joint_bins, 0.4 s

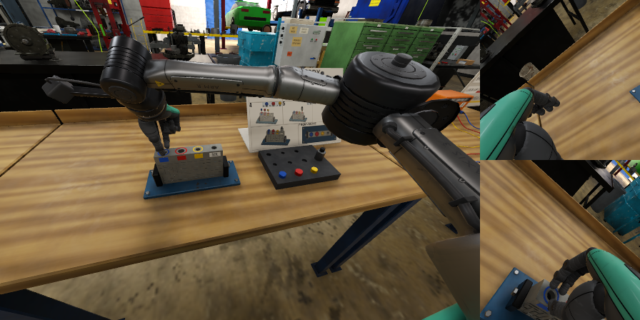R joints 116 13 -92 89 -112 84 -101, 562 68 131, 0 -1 -100, 100 -1 0, 12, tips 15 32 125, 24 59 125, 6 59 125, -10 43 56, -22 41 51. L joints 116 70 -61 109 85 -99 36, 482 303 299, 0 0 -100, -100 0 0, 96, tips 15 12 123, 21 -106 124, 4 -106 125, -13 -107 122, -28 -104 102. Torso joints 180. Base. Head -15 28. Camera 179 -23 384, 74 -23 -64, -25 -97 5

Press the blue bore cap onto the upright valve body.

135 161 134 157 135 134 121 86 128 122 128 128 134 128 128 135 128 129 126 133 128 127 132 128 128 128 128 128 128 128 255 128 128 128 128 128 128 128 128 128 128 128 128 128 128 128 128 128 128 128 128 128
